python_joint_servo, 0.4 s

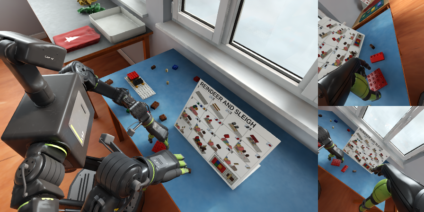R joints 107 72 -69 121 103 -84 19, 382 -245 336, 0 0 -100, 83 56 0, 96, tips 15 -12 123, 21 106 124, 4 106 125, -13 107 122, -28 104 102. L joints 28 21 -48 125 21 -91 31, 388 22 36, 0 -1 -100, -87 50 0, 50, tips 15 -3 125, 15 -92 125, 6 -44 74, -10 -40 66, -22 -39 59. Torso joints 328. Base. Camera 373 -456 875, 3 66 -75, 100 -7 -2
right.servo_j([1.868, 1.258, -1.203, 2.111, 1.794, -1.461, 0.340])
right.gripper.move(0.096)
right.move_thumb(0.015, -0.012, 0.123)
right.move_index(0.021, 0.106, 0.124)
right.move_middle(0.004, 0.106, 0.125)
right.move_ring(-0.013, 0.107, 0.122)
right.move_little(-0.028, 0.104, 0.102)
left.servo_j([0.488, 0.368, -0.841, 2.186, 0.364, -1.589, 0.535])
left.gripper.move(0.050)
left.move_thumb(0.015, -0.003, 0.125)
left.move_index(0.015, -0.092, 0.125)
left.move_middle(0.006, -0.044, 0.074)
left.move_ring(-0.010, -0.040, 0.066)
left.move_little(-0.022, -0.039, 0.059)
torso.move(0.328)
base.move(0.000, 0.000, 0.000)

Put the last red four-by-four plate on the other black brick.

left.servo_j([0.450, 0.387, -0.859, 2.139, 0.333, -1.497, 0.514])
left.gripper.move(0.048)
left.move_thumb(0.015, -0.004, 0.124)
left.move_index(0.015, -0.088, 0.122)
left.move_little(-0.021, -0.039, 0.060)
